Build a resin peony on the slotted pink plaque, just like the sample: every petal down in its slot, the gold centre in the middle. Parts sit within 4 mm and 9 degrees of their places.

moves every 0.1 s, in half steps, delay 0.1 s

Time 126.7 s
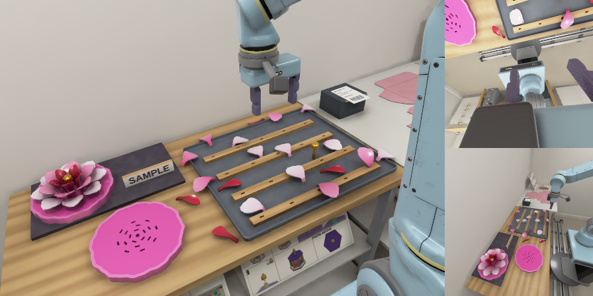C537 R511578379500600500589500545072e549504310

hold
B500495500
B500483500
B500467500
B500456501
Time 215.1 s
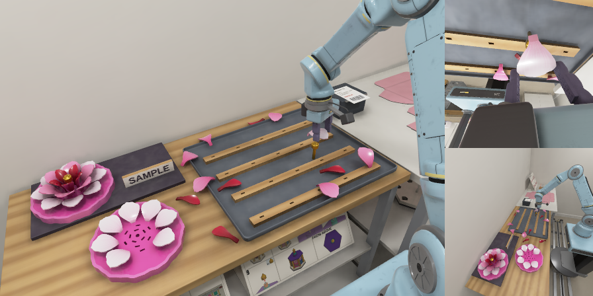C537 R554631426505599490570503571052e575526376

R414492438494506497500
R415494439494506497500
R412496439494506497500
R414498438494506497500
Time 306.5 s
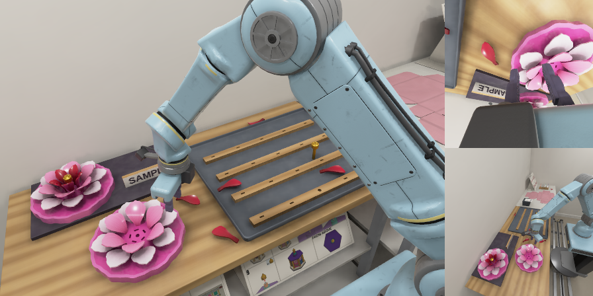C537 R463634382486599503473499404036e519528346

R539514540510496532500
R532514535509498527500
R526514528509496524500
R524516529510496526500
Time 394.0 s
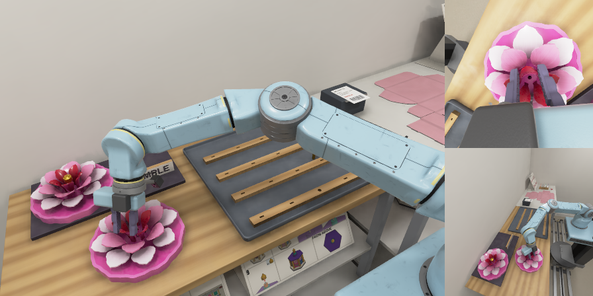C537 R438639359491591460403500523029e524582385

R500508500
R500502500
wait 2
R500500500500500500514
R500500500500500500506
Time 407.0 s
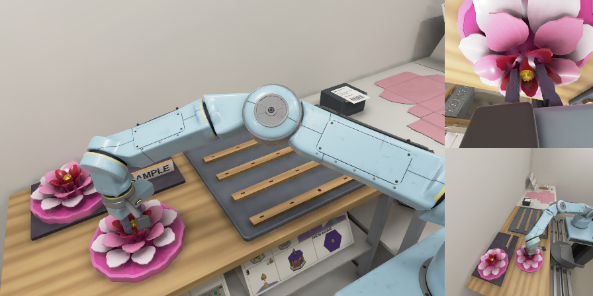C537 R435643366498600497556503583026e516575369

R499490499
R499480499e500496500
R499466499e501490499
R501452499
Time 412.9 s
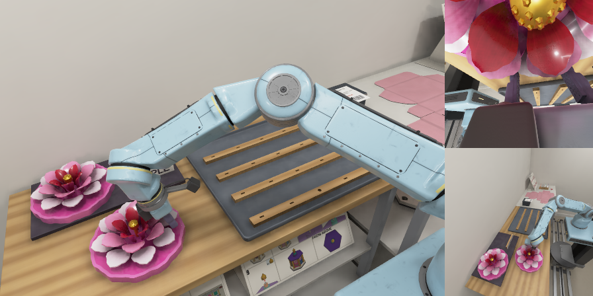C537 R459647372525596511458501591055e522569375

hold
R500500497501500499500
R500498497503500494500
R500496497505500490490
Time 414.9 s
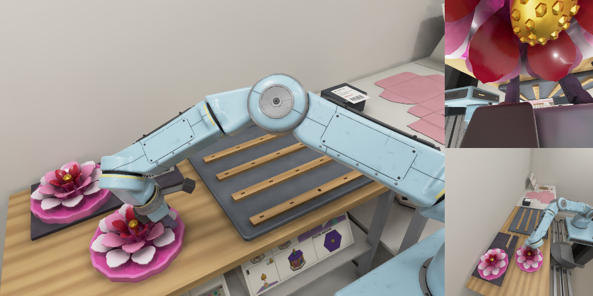C537 R459647372533593515458500591052e518571370

hold
hold
R500496500
R499488499
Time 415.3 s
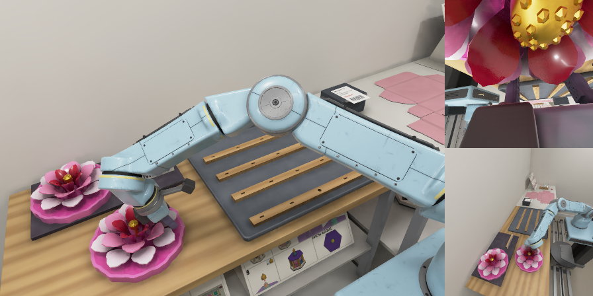C537 R459648372533593515458500591058e518571370

R500472497
R500454497
R497440497500500503500
R494428497497500508500
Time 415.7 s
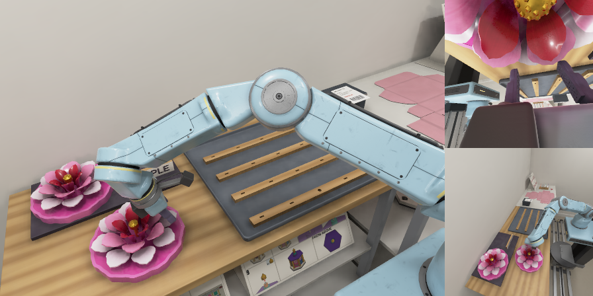C537 R459640372533593515458500591058e519568369

R490420495494500514515e527456508
R486414491491500519500e533454513
R484410488489500524500e535452509
R481406485489500524500e534456504
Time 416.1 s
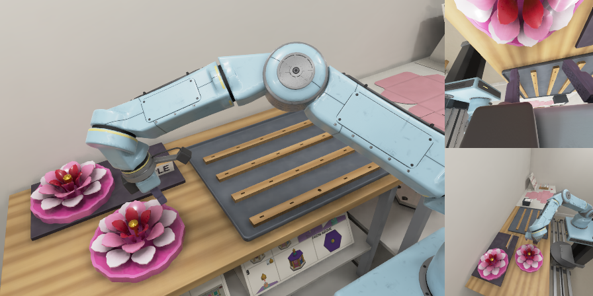C537 R457622370521597510458500591071e524558370

R479418486489500524500
R481440488489500524500
R486474491491500519500
R492506494494500511500
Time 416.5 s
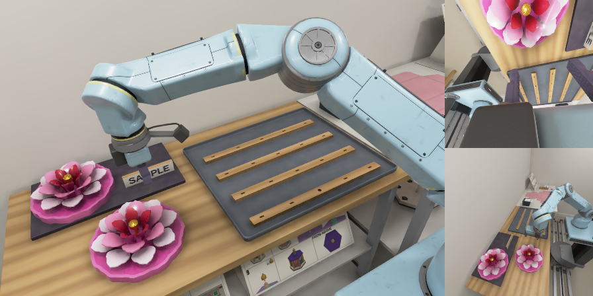C537 R452607367502600502458499591072e532549372

R494524497497500506500
R499520499
R500510500
R500504500
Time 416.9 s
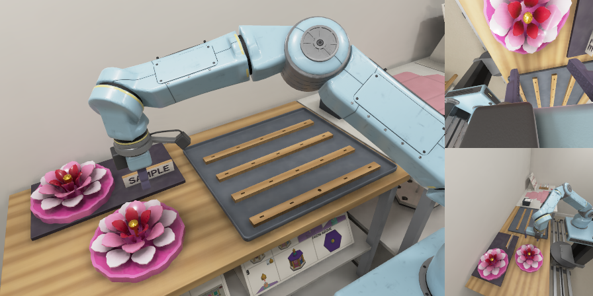C537 R452610366500600500458499591072e532550374

hold
hold
hold
hold
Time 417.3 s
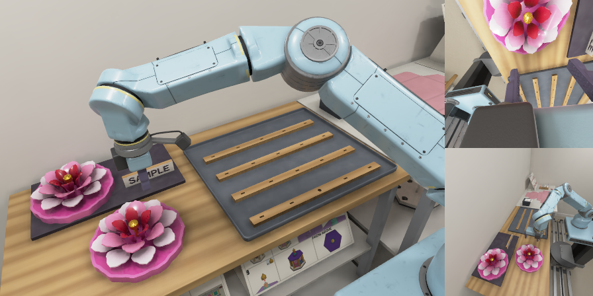C537 R452610366500600500458499591072e532550374

hold
hold
hold
hold
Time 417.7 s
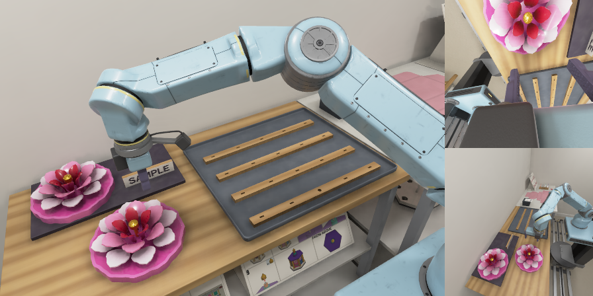C537 R452610366500600500458499591072e532550374

done
